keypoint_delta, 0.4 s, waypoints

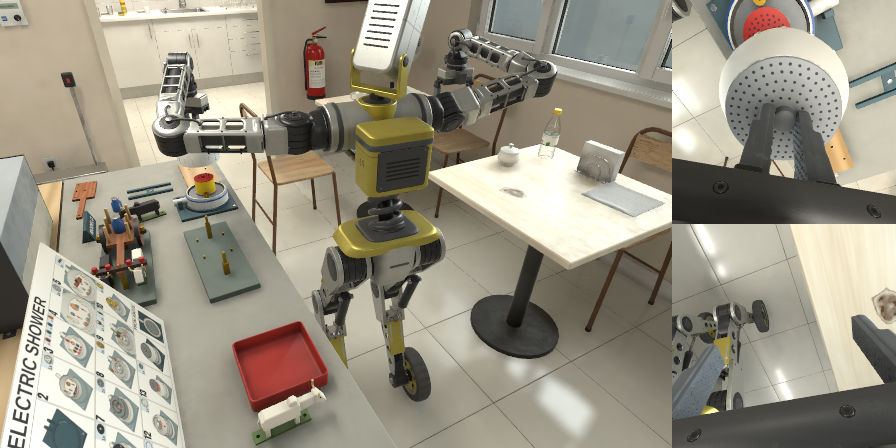R 400 456 1479, 0 100 0, 94 0 34, 110. L -442 478 1260, 1 100 0, -98 1 21, 17. Base. Camera 697, 0 54 84, 100 1 0

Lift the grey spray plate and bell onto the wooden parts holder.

R500500500 L466517586514499499480500505 B500500500
